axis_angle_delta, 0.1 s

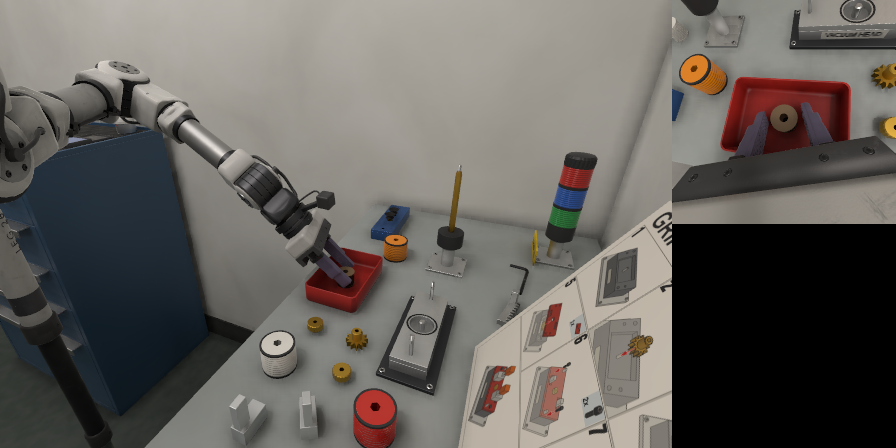R 699 101 31, 64 -21 -74, -30 -95 0, 46. Base. Camera 594 -459 409, 14 89 -44, 99 -17 -2

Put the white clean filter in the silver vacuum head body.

position: 0.0 0.1 1.0
